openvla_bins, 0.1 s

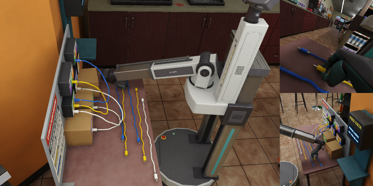R -140 -49 2040, 3 52 85, 100 -10 2, 11, tips 16 34 121, 23 62 123, 6 59 123, -8 29 69, -17 30 59. Base. Camera 2095, 6 -74 -66

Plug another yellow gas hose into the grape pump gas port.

128 128 128 128 128 128 0 128 130 127 128 127 128 128 127 127 128 128 128 128 128 128 128 128 128
